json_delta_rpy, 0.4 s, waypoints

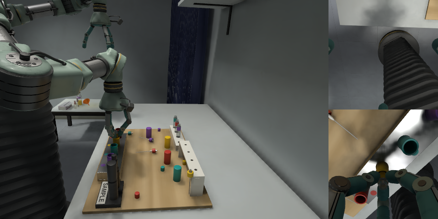R 331 -418 88, -1 -2 -100, -93 37 0, 9, tips 0 -14 146, 11 5 146, -10 6 146. L 452 -25 360, 0 0 -100, 0 -100 0, 142, tips 0 82 147, 71 -41 147, -71 -41 147. Base. Camera 76 -1011 400, 58 74 -33, 79 -61 4

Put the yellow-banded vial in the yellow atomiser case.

{"right": {"position": {"x": 0.2, "y": 0.4, "z": 0.7}, "grip": 0.09, "thumb": {"thumb_x": 0.0, "thumb_y": -2.7, "thumb_z": 0.1}, "index": {"index_x": 2.0, "index_y": 1.5, "index_z": 0.3}, "middle": {"middle_x": -1.8, "middle_y": 1.3, "middle_z": 0.2}}, "left": {"position": {"x": 0.3, "y": 0.3, "z": -0.1}, "rotation": {"roll": -0.1, "pitch": -0.1, "yaw": 0.0}}, "base": {"forward": 0.0, "left": -0.2, "turn_left": 0.0}}
